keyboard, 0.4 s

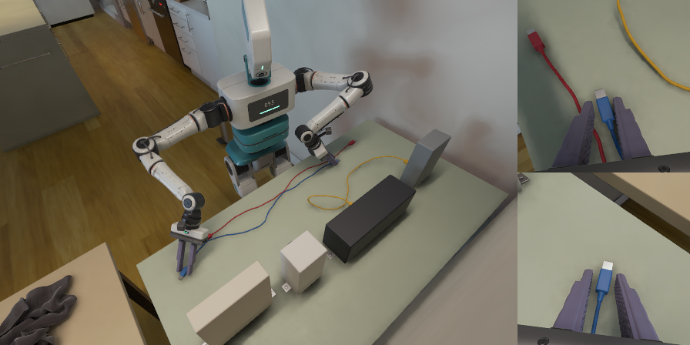R -347 946 404, -22 74 -64, -95 0 32, 31. L 288 945 920, 60 79 12, 20 0 -98, 27. Base. Camera 964, -6 74 67, 100 8 0

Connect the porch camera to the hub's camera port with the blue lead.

R> x31 L> x27
